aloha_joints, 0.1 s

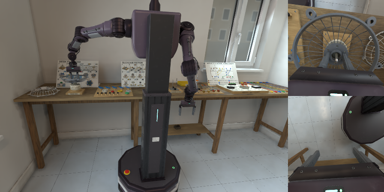R joints -44 -8 28 99 -25 -53 -5, 119 -336 642, 0 0 -100, 0 100 0, 110. L joints 76 64 -102 41 -68 14 71, 443 639 872, 0 0 -100, -3 100 0, 41. Torso joints 791. Base. Camera -989 222 1184, 94 -15 -31, -15 -99 3
[1.325, 1.119, -1.784, 0.709, -1.195, 0.252, 1.247, 0.38, -0.775, -0.131, 0.492, 1.726, -0.430, -0.930, -0.094, 1.00, 0.791, 0.000, 0.000, 0.000]

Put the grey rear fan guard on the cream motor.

[1.318, 1.116, -1.783, 0.703, -1.189, 0.256, 1.246, 0.29, -0.775, -0.131, 0.492, 1.725, -0.430, -0.930, -0.094, 1.00, 0.791, 0.000, 0.000, 0.000]
